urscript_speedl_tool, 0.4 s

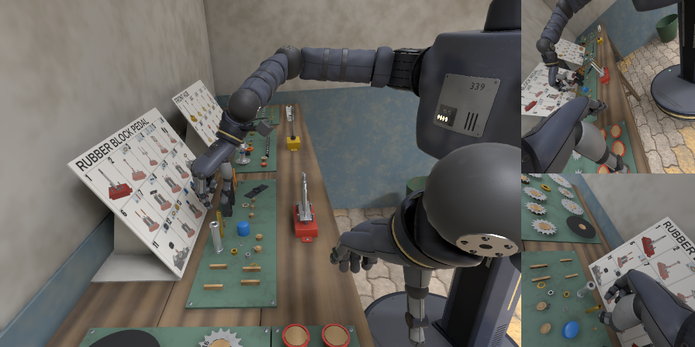R -124 343 605, 0 100 0, -82 0 -57, 11, tips 15 29 125, 15 65 126, 7 44 74, -10 40 66, -21 39 59. L 133 306 283, -1 100 0, 20 0 -98, 96, tips 15 12 123, 21 -106 124, 4 -106 125, -13 -107 122, -28 -104 102. Base. Camera 447, -3 42 91, 100 7 0

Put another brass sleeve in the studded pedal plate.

speedl(in_tool([0.000, 0.000, 0.007, 0.01, 0.00, 0.00]), a=5) # right
rq_move(226) # right
set_thumb([0.000, 0.000, 0.000]) # right
set_index([0.000, 0.000, 0.000]) # right
set_middle([0.000, 0.000, 0.000]) # right
set_ring([0.000, 0.000, 0.000]) # right
set_little([0.000, 0.000, 0.000]) # right
speedl(in_tool([0.000, 0.000, 0.000, 0.00, 0.00, 0.00]), a=5) # left
rq_move(0) # left
set_thumb([0.000, 0.000, 0.000]) # left
set_index([0.000, 0.000, 0.000]) # left
set_middle([0.000, 0.000, 0.000]) # left
set_ring([0.000, 0.000, 0.000]) # left
set_little([0.000, 0.000, 0.000]) # left
set_base([0.000, 0.000, 0.000])
